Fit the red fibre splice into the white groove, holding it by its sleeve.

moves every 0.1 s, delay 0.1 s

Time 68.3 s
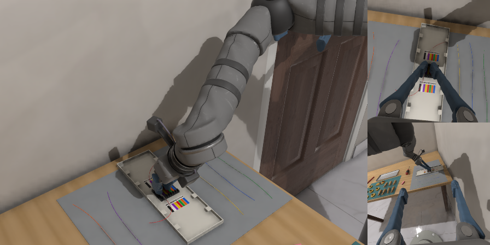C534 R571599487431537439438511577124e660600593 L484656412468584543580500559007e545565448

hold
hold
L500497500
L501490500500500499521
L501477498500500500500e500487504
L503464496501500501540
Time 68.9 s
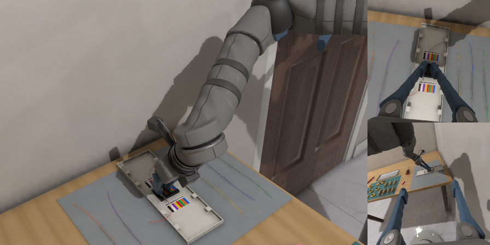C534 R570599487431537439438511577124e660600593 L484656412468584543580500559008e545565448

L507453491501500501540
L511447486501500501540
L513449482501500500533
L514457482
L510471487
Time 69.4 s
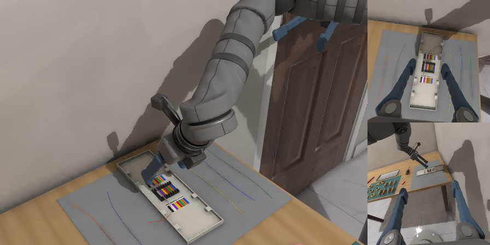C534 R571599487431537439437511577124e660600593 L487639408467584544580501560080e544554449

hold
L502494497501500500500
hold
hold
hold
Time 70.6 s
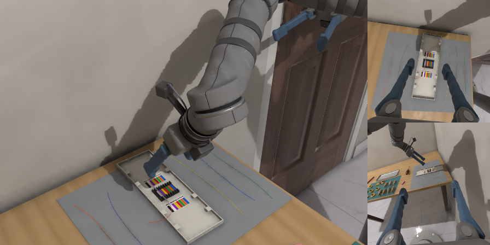C534 R571599487431537439438511577124e660600593 L489632405467583545580500560080e544548446

done
